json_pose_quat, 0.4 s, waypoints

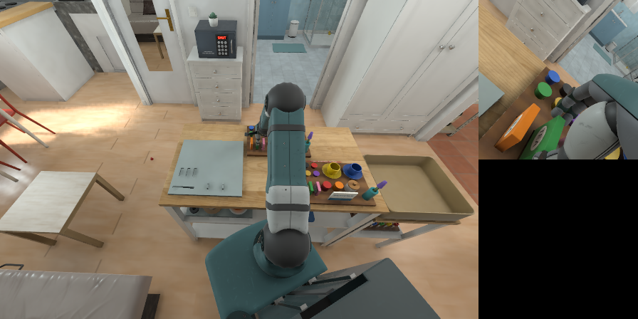R 631 -250 883, 2 0 -100, 90 -44 1, 49, tips 15 15 125, 22 79 126, 4 79 126. Base. Head -24 53. Camera 8 143 1644, 55 -24 -80, -40 -91 0
{"arm": {"position": [0.631, -0.250, 0.883], "rotation": [0.003, 0.847, 0.531, 0.008], "gripper": 0.049, "thumb": [0.015, 0.015, 0.125], "index": [0.022, 0.079, 0.126], "middle": [0.004, 0.079, 0.126]}, "base": [0.000, 0.000, 0.000], "head": [-0.416, 0.920]}

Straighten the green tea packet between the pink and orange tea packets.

{"arm": {"position": [0.631, -0.251, 0.880], "gripper": 0.034, "thumb": [0.015, 0.018, 0.124], "index": [0.021, 0.077, 0.126], "middle": [0.004, 0.078, 0.126]}}
